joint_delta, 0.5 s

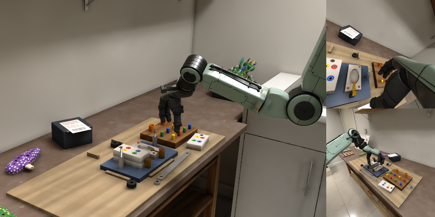R joints -36 8 101 -32 -87 48, 551 219 943, 1 -6 -100, 95 -30 3, 74, tips 19 9 148, 31 102 150, 8 102 149, -14 49 80. Torso joints 775. Base. Camera -459 1140 1477, 71 -62 -33, -64 -76 5

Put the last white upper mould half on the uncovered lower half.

R673401619720651072501t500499500i500500500m500500500r500500500
